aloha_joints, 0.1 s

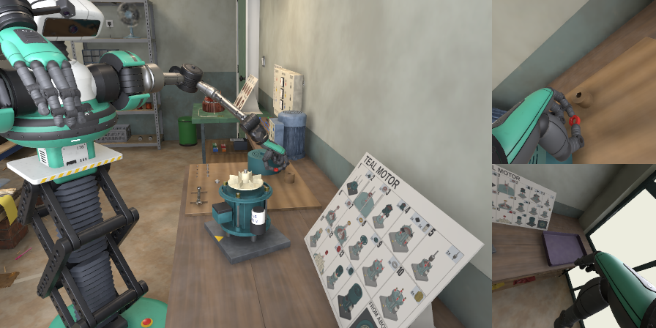R joints 109 61 -70 114 -99 95 -129, 461 -212 424, 0 0 -100, 100 0 0, 96, tips 15 -12 123, 21 106 124, 4 106 125, -13 107 122, -28 104 102. L joints 99 97 -123 97 47 -43 71, 397 597 47, 0 -1 -100, -71 -70 1, 6, tips 18 -32 106, 18 -61 108, 6 -44 65, -10 -41 57, -21 -40 52. Torso joints 308. Base. Camera 1042 -465 539, -56 75 -35, 80 60 0
[1.733, 1.696, -2.142, 1.699, 0.813, -0.745, 1.237, 0.06, 0.018, -0.032, 0.106, 0.018, -0.061, 0.108, 0.006, -0.044, 0.065, -0.010, -0.041, 0.057, -0.021, -0.040, 0.052, 1.904, 1.059, -1.227, 1.983, -1.732, 1.656, -2.255, 1.00, 0.015, -0.012, 0.123, 0.021, 0.106, 0.124, 0.004, 0.106, 0.125, -0.013, 0.107, 0.122, -0.028, 0.104, 0.102, 0.308, 0.000, 0.000, 0.000]

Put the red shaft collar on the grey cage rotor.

[1.735, 1.696, -2.123, 1.736, 0.810, -0.770, 1.229, 0.00, 0.018, -0.038, 0.104, 0.019, -0.052, 0.103, 0.007, -0.044, 0.063, -0.010, -0.041, 0.057, -0.021, -0.041, 0.052, 1.903, 1.060, -1.227, 1.983, -1.731, 1.655, -2.255, 1.00, 0.015, -0.012, 0.123, 0.021, 0.106, 0.124, 0.004, 0.106, 0.125, -0.013, 0.107, 0.122, -0.028, 0.104, 0.102, 0.308, 0.000, 0.000, 0.000]
